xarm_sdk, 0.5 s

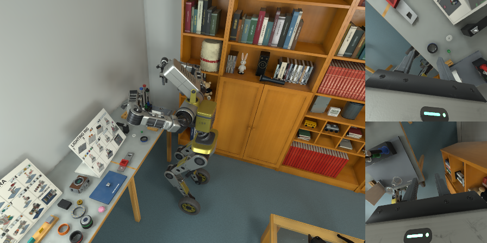R 440 -430 241, 0 1 -100, -11 -99 0, 42. L 407 165 234, -4 8 -100, 57 -82 -9, 58. Base. Camera -303 1242 1227, 25 -74 -62, -94 -34 3
right.set_servo_cartesian([439.6, -430.3, 240.6, -179.7, 0.1, -6.1])
right.set_gripper_position(327)
left.set_servo_cartesian([407.2, 164.8, 233.6, -174.7, -0.9, 34.7])
left.set_gripper_position(449)
base.move(0.0, 0.0, 0.0)

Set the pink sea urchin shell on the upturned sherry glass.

right.set_servo_cartesian([439.8, -430.3, 241.0, -179.7, 0.1, -6.1])
left.set_servo_cartesian([423.8, 291.0, 261.0, -172.4, -3.7, 51.0])
base.move(-0.1, 0.0, 0.0)
